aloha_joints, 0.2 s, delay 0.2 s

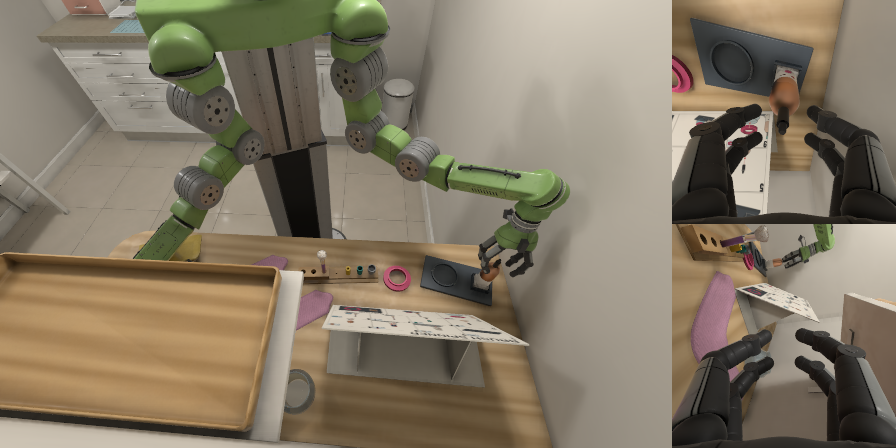R joints 55 -22 86 9 142 -155 -38, 416 -289 973, 45 89 -9, 16 2 99, 25, tips 18 -21 146, 18 21 147, -18 21 147, -18 -21 146. L joints 33 13 59 38 61 -131 -98, 557 441 955, 20 -13 -97, 44 90 -3, 50, tips 18 33 147, 18 -33 147, -18 -34 147, -18 34 147. Torso joints 727. Base. Camera 795 -89 1706, -57 16 -81, 31 95 -3
[0.575, 0.223, 1.028, 0.667, 1.058, -2.286, -1.704, 0.40, 0.018, 0.033, 0.147, 0.018, -0.033, 0.147, -0.018, -0.034, 0.147, -0.018, 0.034, 0.147, 0.956, -0.385, 1.505, 0.165, 2.478, -2.698, -0.655, 0.20, 0.018, -0.021, 0.146, 0.018, 0.021, 0.147, -0.018, 0.021, 0.147, -0.018, -0.021, 0.146, 0.727, 0.000, 0.000, 0.000]

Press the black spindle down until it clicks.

[0.513, 0.287, 0.980, 0.610, 0.934, -2.338, -1.659, 0.40, 0.018, 0.034, 0.147, 0.018, -0.033, 0.147, -0.018, -0.033, 0.147, -0.018, 0.033, 0.147, 0.956, -0.385, 1.505, 0.164, 2.479, -2.699, -0.655, 0.20, 0.018, -0.020, 0.146, 0.018, 0.021, 0.147, -0.018, 0.021, 0.147, -0.018, -0.020, 0.146, 0.727, 0.000, 0.000, 0.000]
